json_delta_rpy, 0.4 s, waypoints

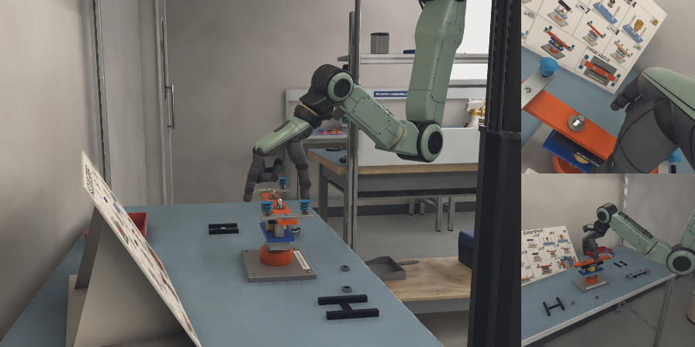R 486 309 164, 0 -1 -100, 98 21 0, 70, tips 19 -4 149, 19 119 150, 7 52 90, -13 49 80. Base. Camera 425 1383 389, 9 -98 -17, -100 -9 -1

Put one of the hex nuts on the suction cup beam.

{"arm": {"position": {"x": -37.1, "y": 3.6, "z": 28.6}, "rotation": {"roll": 0.1, "pitch": -0.2, "yaw": -0.5}, "grip": 0.41, "thumb": {"thumb_x": 0.0, "thumb_y": 16.7, "thumb_z": -3.4}, "index": {"index_x": -0.1, "index_y": -16.7, "index_z": -0.1}, "middle": {"middle_x": 0.0, "middle_y": 0.0, "middle_z": -0.1}, "ring": {"ring_x": 0.0, "ring_y": 0.0, "ring_z": 0.1}}, "base": {"forward": 0.1, "left": 0.0, "turn_left": -0.1}}
